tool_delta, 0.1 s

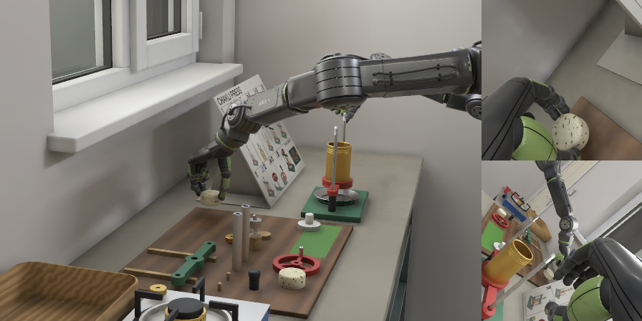R 276 382 1955, -44 81 -40, -36 -56 -74, 30, tips 15 25 124, 21 69 126, 4 69 125, -12 70 122, -28 72 109. L -58 520 1704, -1 100 1, 79 1 -61, 44, tips 15 -16 124, 24 -76 126, 6 -76 126, -10 -41 64, -22 -39 57. Base. Camera 588, 1 25 97, 100 -2 0

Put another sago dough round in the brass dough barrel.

R500500500500500500501t500500500m500500500r500500500l500500500 L540524472500500499497t500498500i500500500m500500500r500500500l500500500 B500500500
